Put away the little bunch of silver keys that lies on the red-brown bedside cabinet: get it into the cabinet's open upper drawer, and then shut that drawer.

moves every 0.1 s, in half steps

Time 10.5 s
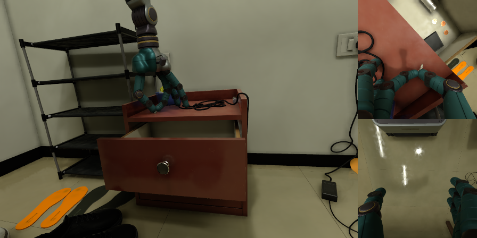C513 R563475211500600500525500597202t500381732i537616735m500616735r463616735e514295173 L471529447501600501414502449000t500516728i537374732m500491730r463374731e442344399

L501468499
L499454496
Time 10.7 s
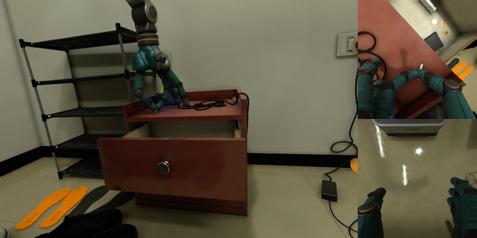C513 R563475211500600500525500597202t500381732i537616735m500616735r463616735e514295173 L471526447502600501414502449000t500516728i537375732m500492730r463375732e443341399

L497446492
L496446487
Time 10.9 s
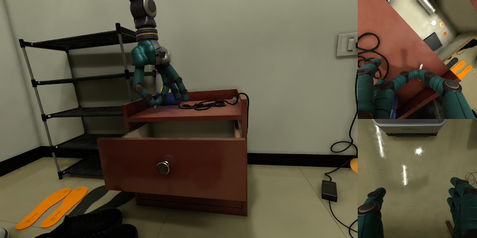C513 R563475211500600500524500597202t500381732i537616735m500616735r463616735e514295173 L471523447502600502414503449000t500516728i537375732m500492730r463376732e443334400

L494456486
L496472487
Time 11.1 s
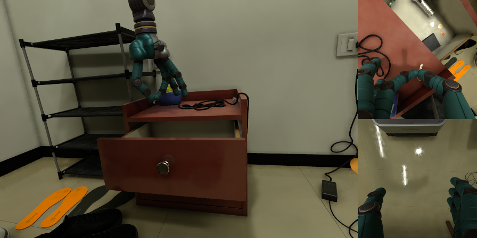C513 R563475211500600500525500597202t500381732i537616735m500616735r463616735e514295173 L471516445502600502414503449000t500516728i537375732m500492730r463376732e443329401

L499486493
hold
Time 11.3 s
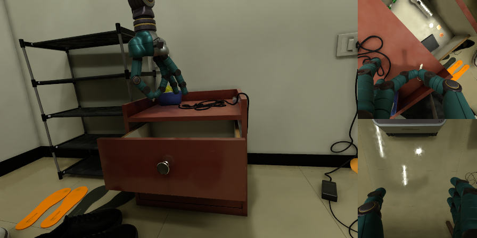C513 R563475211500600500525500597202t500381732i537616735m500616735r463616735e514295173 L471515444502600502414503449000t500516728i537375732m500492730r463376732e443327401

hold
hold
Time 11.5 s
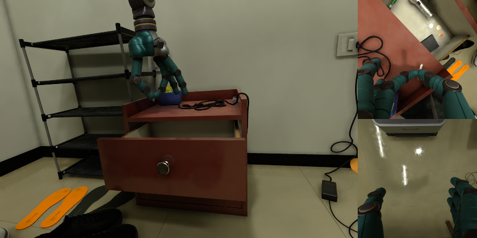C513 R563475211500600500525500597202t500381732i537616735m500616735r463616735e514295173 L471515444502600501414502449000t500516728i537375732m500492730r463376732e443327401

L497496500
L496494499
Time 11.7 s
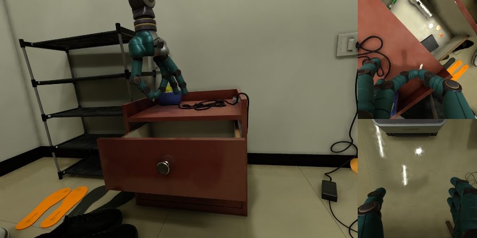C513 R563475211500600500525500597202t500381732i537616735m500616735r463616735e514295173 L471515444502600501414502449000t500516729i537375732m500492730r463376732e443328401

hold
L499494499
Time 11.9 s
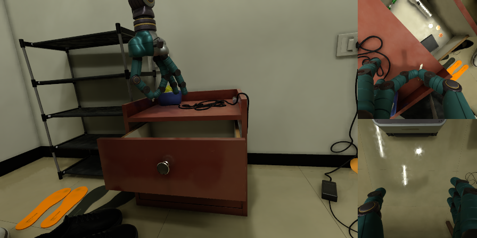C513 R563475211500600500525500597202t500381732i537616735m500616735r463616735e514295173 L470515444502600501414502449000t500516729i537375732m500492730r463376732e443327401

hold
hold
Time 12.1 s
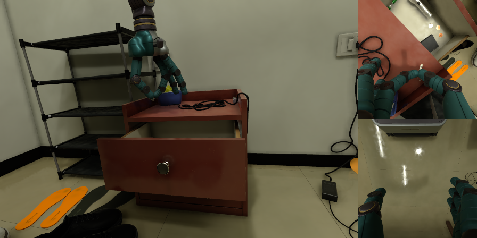C513 R563475211500600500525500597202t500381732i537616735m500616735r463616735e514295173 L470515444502600501414502449000t500516729i537375732m500492730r463376732e443327401

L499496499
hold
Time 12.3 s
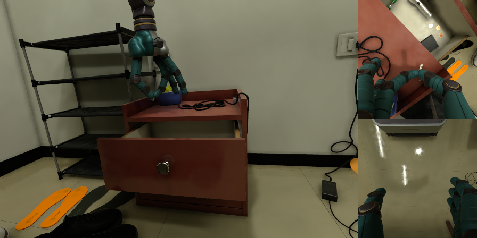C513 R563475211500600500525500597202t500381732i537616735m500616735r463616735e514295173 L470515444502600501414502449000t500516729i537375732m500492730r463376732e443327401

L500496497
L503496483500504500500
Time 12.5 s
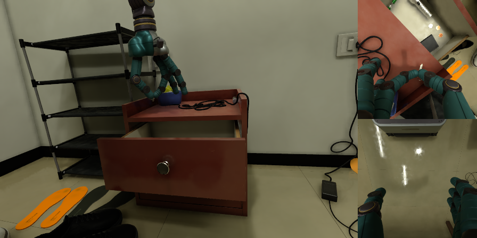C513 R563475211500600500525500597202t500381732i537616735m500616735r463616735e514295173 L471515444502600501414502449000t500516729i537375732m500492730r463376732e443327401

L508498466501510499500
L515498445504518499500
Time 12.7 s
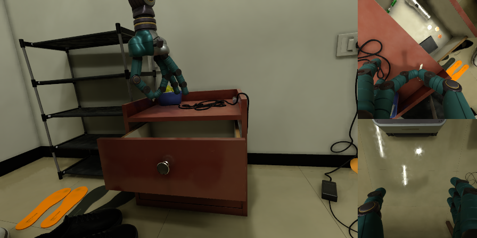C513 R563475211500600500525500597202t500381732i537616735m500616735r463616735e514295173 L471515441502600501412502452000t500516729i537375732m500492730r463376732e444326401

L521498428504524499500
L525498409504528499500
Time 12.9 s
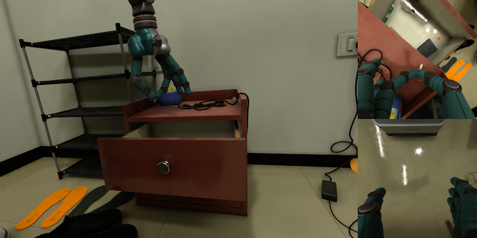C513 R563475211500600500525500597202t500381732i537616735m500616735r463616735e514295173 L474515434503600503409504460000t500516729i537375732m500492730r463376732e448323400

L526500399504532499500
L529500397501534499500
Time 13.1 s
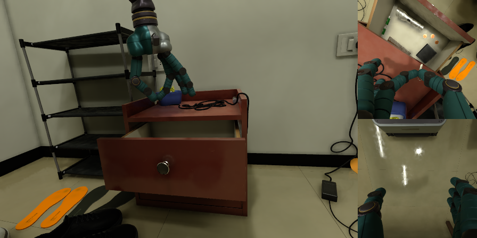C513 R563475211500600500524500597202t500381732i537616735m500616735r463616735e514295173 L476515426505600504406506467000t500516729i537375732m500492730r463376732e456319398

L531502395501534499500
L528508404501534499500
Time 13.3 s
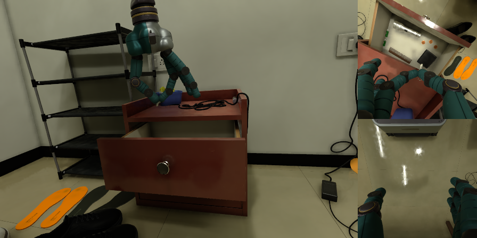C513 R563475211500600500524500597202t500381732i537616735m500616735r463616735e514295173 L479515415506600505402507480000t500516729i537375732m500492730r463376732e465318395

L526518411503532500500
L521540433501524501500
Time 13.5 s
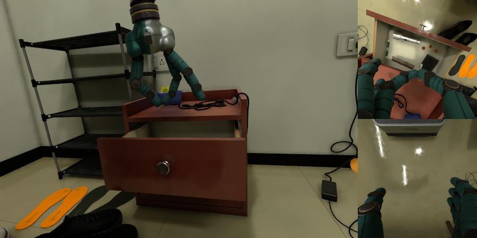C513 R563475211500600500525500597202t500381732i537616735m500616735r463616735e514295173 L482517405509599505401509493000t500516729i537375732m500492730r463376732e474319391

L515562456500512500500
L507578484
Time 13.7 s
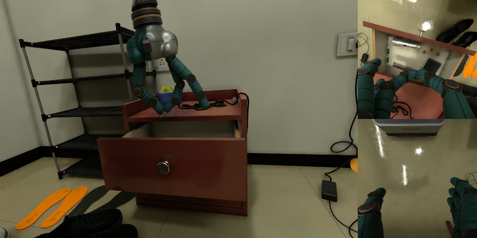C513 R564475211500600500524500597202t500381732i537616735m500616735r463616735e514295173 L484524398509599505400509501000t500516729i537375732m500492730r463376732e479326388

R497496500 L503584500
L501584507
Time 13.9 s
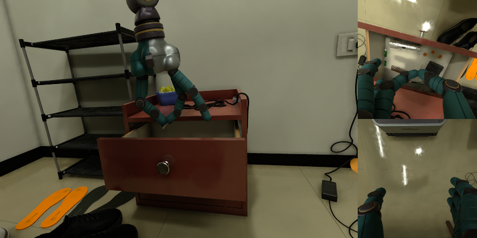C513 R563475211500600500525500597202t500381732i537616735m500616735r463616735e514295173 L485531398509599505400509501000t500516729i537375732m500492730r463376732e478335388

L500584508
L499582510
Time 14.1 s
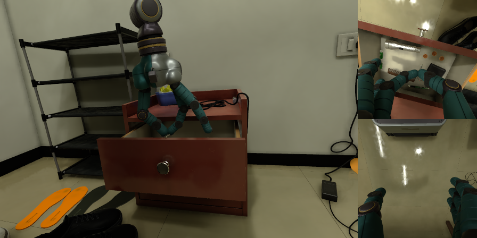C513 R563475211500600500525500597202t500381732i537616735m500616735r463616735e514295173 L485543399508600504400508501000t500516729i537375732m500492730r463376732e476345387

L501582510
L500574508
